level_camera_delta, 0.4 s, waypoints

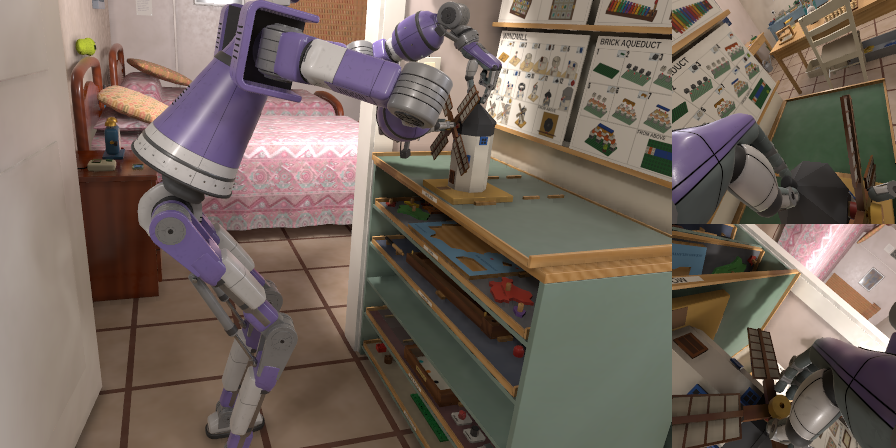R 297 234 1414, 96 -1 29, -29 18 94, 31, tips 15 24 124, 24 70 126, 6 70 125, -10 41 66. L 382 163 1436, 0 100 0, -83 0 56, 4, tips 15 -31 124, 16 -57 126, 7 -45 62, -10 -43 56. Base. Camera 1235, 2 35 94, 100 -5 0

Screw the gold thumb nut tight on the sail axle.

R499501499501500501489t500506500i500491500m500494500r500500499 L500503500500500500496t501489497i502512496m500501501r500500500 B500500500
